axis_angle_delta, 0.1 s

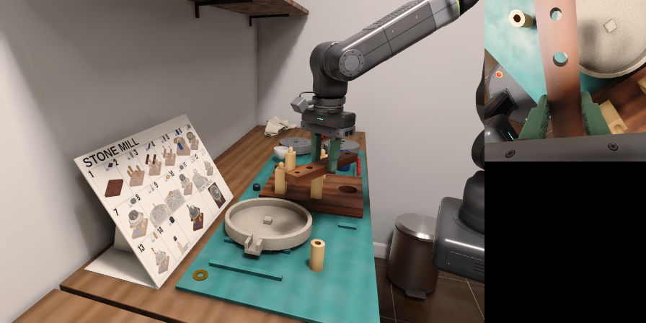R 417 203 1001, -1 0 -100, 95 -30 -1, 35. Camera 206 862 1258, 52 -78 -35, -84 -55 -2

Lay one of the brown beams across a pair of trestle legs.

position: 2.1 -2.2 1.6; rotation: -0.03 -0.02 -1.00 9.2; gripper: 0.0
